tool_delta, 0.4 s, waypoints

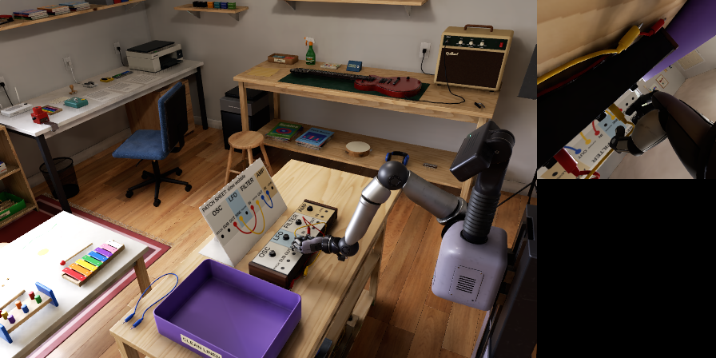R 68 979 1170, -47 14 87, -86 13 -49, 14, tips 14 21 90, 14 58 91, 5 37 62, -9 34 55. Base. Camera 1068, -2 52 85, 100 4 0

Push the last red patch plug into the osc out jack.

R477499468505508514499t500500500i500500500m500500500r500500500
